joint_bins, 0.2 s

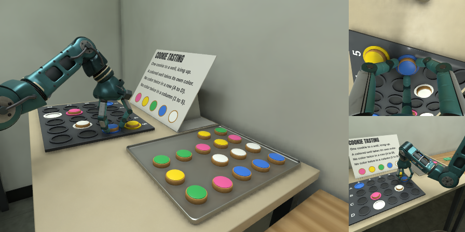R joints -22 7 113 -28 -90 -142, 444 89 31, 1 0 -100, -91 41 -1, 44, tips 0 -30 152, 27 16 152, -26 15 152. Torso joints 710. Base. Camera 140 -502 296, 67 66 -33, 72 -70 5

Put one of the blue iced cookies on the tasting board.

128 128 128 128 128 128 84 128 127 128 129 129 128 128 128 128 128 128 128 128
